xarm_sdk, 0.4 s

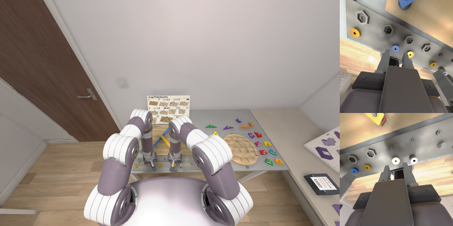R 321 -40 68, 1 0 -100, -9 -100 0, 37. L 324 129 60, 1 0 -100, 24 -97 0, 36. Base. Camera 21 -1 958, 67 -1 -74, -2 -100 0
right.set_servo_cartesian([321.3, -39.8, 68.1, -179.8, -0.4, -5.2])
right.set_gripper_position(338)
left.set_servo_cartesian([324.0, 129.3, 59.9, 179.8, -0.4, 13.9])
left.set_gripper_position(328)
base.move(0.0, 0.0, 0.0)

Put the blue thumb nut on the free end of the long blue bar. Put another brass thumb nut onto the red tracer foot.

right.set_servo_cartesian([321.8, -38.0, 14.5, -179.9, -0.3, -5.2])
left.set_servo_cartesian([323.6, 131.1, 13.8, 179.8, -0.3, 14.0])
base.move(-0.1, 0.0, 0.0)
